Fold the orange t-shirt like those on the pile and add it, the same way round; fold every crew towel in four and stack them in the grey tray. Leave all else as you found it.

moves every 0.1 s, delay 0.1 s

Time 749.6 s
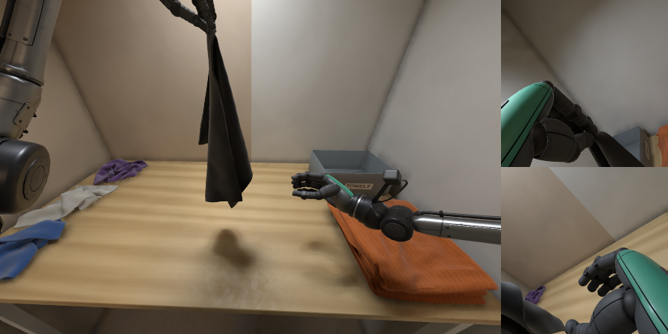C531 R533573342402514517517500599045t515516624i521577625m504577625r487578622l472579610e622527254 L481484349563576514425565484000t512457624i522450626m504451626r488453622l472451609e420528291 E500524

hold
hold
hold
hold
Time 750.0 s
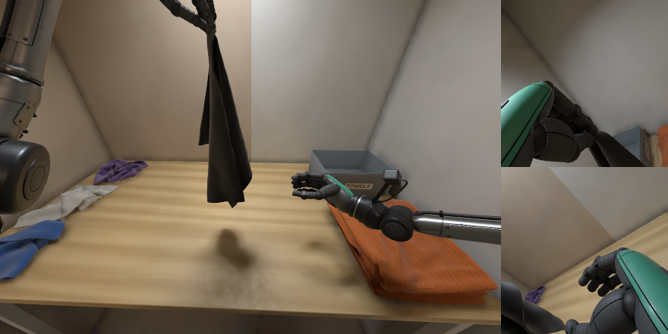C531 R533573342402514517517500599045t515516624i521577625m504577625r487578622l472579610e622527254 L481484349563576514425565484000t512457624i522450626m504451626r488453622l472451609e420528291 E500524

hold
hold
hold
hold
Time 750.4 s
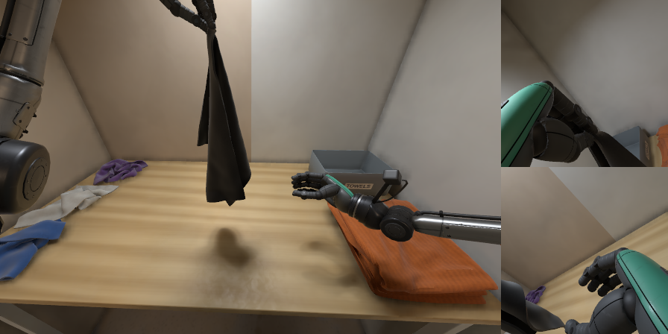C531 R533573342402514517517500599045t515516624i521577625m504577625r487578622l472579610e622527254 L481484349563576514425565484000t512457624i522450626m504451626r488453622l472451609e420528291 E500524

hold
hold
hold
hold
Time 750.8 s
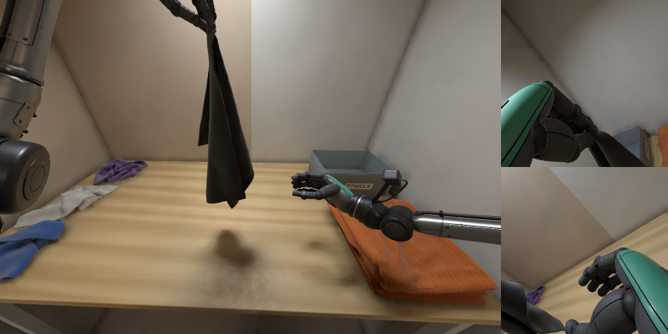C531 R533573342402514517517500599045t515516624i521577625m504577625r487578622l472579610e622527254 L481484349563576514425565484000t512457624i522450626m504451626r488453622l472451609e420528291 E500524

hold
hold
hold
hold
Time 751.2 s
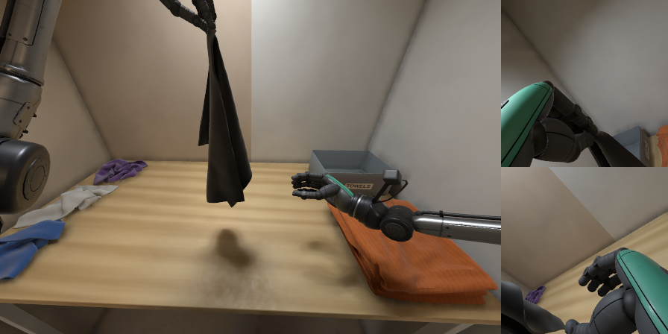C531 R533573342402514517517500599045t515516624i521577625m504577625r487578622l472579610e622527254 L481484349563576514425565484000t512457624i522450626m504451626r488453622l472451609e420528291 E500524

hold
hold
hold
hold
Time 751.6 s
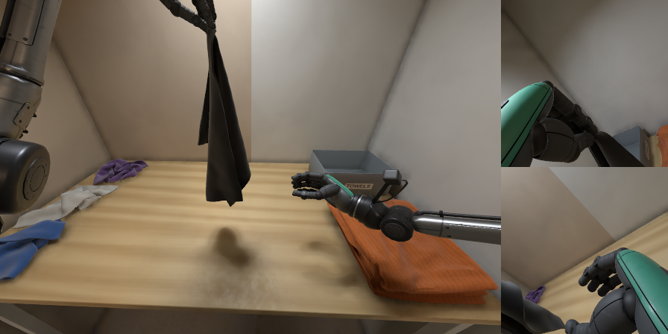C531 R533573342402514517517500599045t515516624i521577625m504577625r487578622l472579610e622527254 L481484349563576514425565484000t512457624i522450626m504451626r488453622l472451609e420528291 E500524

hold
hold
hold
hold
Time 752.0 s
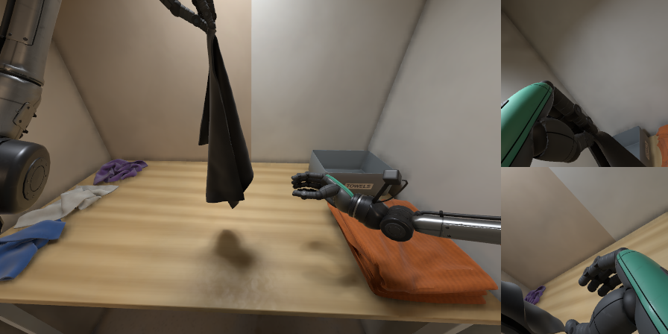C531 R533573342402514517517500599045t515516624i521577625m504577625r487578622l472579610e622527254 L481484349563576514425565484000t512457624i522450626m504451626r488453622l472451609e420528291 E500524

hold
hold
hold
hold
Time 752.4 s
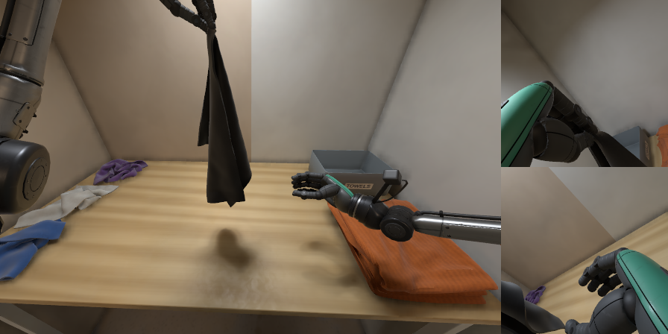C531 R533573342402514517517500599045t515516624i521577625m504577625r487578622l472579610e622527254 L481484349563576514425565484000t512457624i522450626m504451626r488453622l472451609e420528291 E500524

hold
hold
hold
hold
